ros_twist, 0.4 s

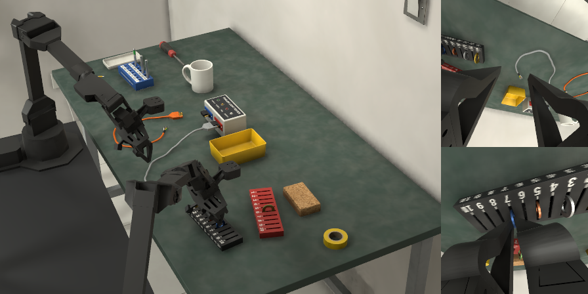R 420 -38 42, 35 2 -94, -15 99 -4, 2. L 289 167 163, 35 6 -94, -15 99 0, 40. Camera -90 -1452 1292, 29 78 -56, 93 -37 -4

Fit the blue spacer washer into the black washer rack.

right_twist: {linear: {x: 0.003, y: -0.001, z: -0.013}, angular: {x: 0.10, y: 0.01, z: 0.00}}
right_gripper: {position: 0.000}
left_twist: {linear: {x: 0.000, y: 0.000, z: 0.000}, angular: {x: 0.00, y: 0.00, z: 0.00}}
left_gripper: {position: 0.040}
